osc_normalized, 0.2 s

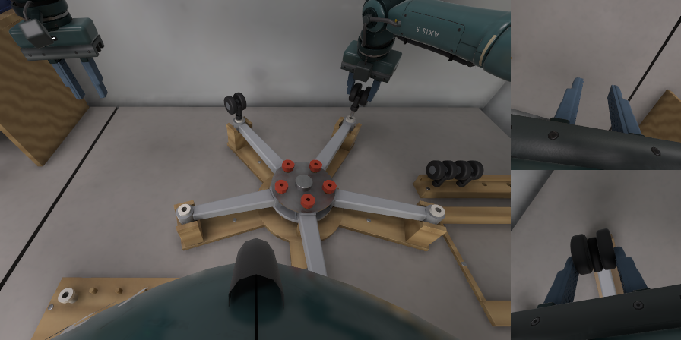R 668 -272 192, 25 -18 -95, -59 -81 0, 45. L 536 330 272, 0 0 -100, -15 99 0, 33. Base. Head 0 49. Camera 107 0 528, 65 0 -76, 0 -100 0

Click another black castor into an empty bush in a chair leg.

[0.001, 0.003, -0.042, 0.000, 0.000, 0.000, 0.38, 0.000, 0.000, 0.000, 0.000, 0.000, 0.000, 0.40, 0.000, 0.000, 0.000, 0.000, 0.000]
